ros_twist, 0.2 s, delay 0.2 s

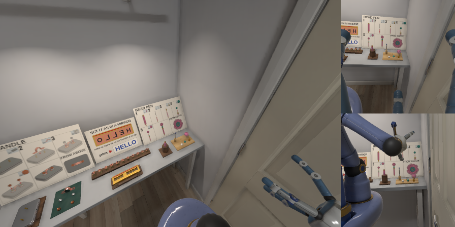R 139 -223 361, 96 26 -7, 21 -88 -42, 142, tips 0 -82 147, 71 41 147, -71 41 147. Base. Camera 27 137 729, 80 -15 -58, -18 -98 0

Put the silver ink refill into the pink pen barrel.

twist: {linear: {x: 0.000, y: 0.000, z: 0.000}, angular: {x: 0.00, y: 0.00, z: 0.00}}
gripper: {position: 0.142}
thumb: {thumb_x: 0.000, thumb_y: 0.000, thumb_z: 0.000}
index: {index_x: 0.000, index_y: 0.000, index_z: 0.000}
middle: {middle_x: 0.000, middle_y: 0.000, middle_z: 0.000}
cmd_vel: {linear: {x: 0.043, y: 0.099}, angular: {z: 0.00}}
